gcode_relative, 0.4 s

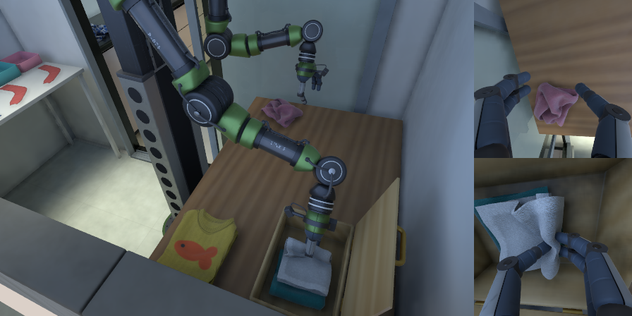R 594 -286 66, 1 -10 -99, -10 99 -10, 4, tips 0 -10 142, 12 11 145, -12 11 145. L 384 301 167, 17 20 -97, -19 -96 -23, 70, tips 0 44 145, 12 -43 147, -12 -43 147. Base. Camera 659 -713 813, -39 61 -69, 87 48 -7

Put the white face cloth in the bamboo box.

T1 G91 G1 X0.0 Y2.7 Z-0.5 A2.8 B0.1 C0.0 S0.0
T2 G91 G1 X0.0 Y0.0 Z0.0 A0.0 B0.0 C0.0 S70.5
